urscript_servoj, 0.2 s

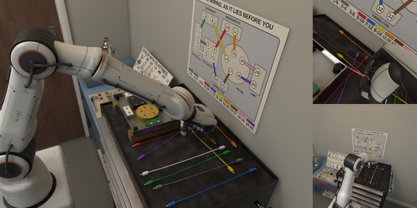R joints 13 19 106 39 34 -67, 688 -28 23, 0 14 -99, 98 20 3, 0, tips 24 52 154, 26 80 156, 9 62 94, -14 60 84, -31 58 76. Torso joints 527. Base. Camera 238 -651 740, 34 72 -60, 91 -42 0
servoj([0.2202, 0.3349, 1.8477, 0.6777, 0.5856, -1.1724])
rq_move(255)
set_thumb([0.024, 0.052, 0.154])
set_index([0.026, 0.080, 0.156])
set_middle([0.009, 0.062, 0.094])
set_ring([-0.014, 0.060, 0.084])
set_little([-0.031, 0.058, 0.076])
set_torso([0.527])
set_base([0.000, 0.000, 0.0000])

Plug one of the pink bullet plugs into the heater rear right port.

servoj([0.2931, 0.3571, 1.8264, 0.6926, 0.7069, -1.3767])
set_thumb([0.024, 0.053, 0.153])
set_index([0.026, 0.077, 0.155])
set_little([-0.030, 0.058, 0.076])
set_base([0.000, 0.000, 0.0003])
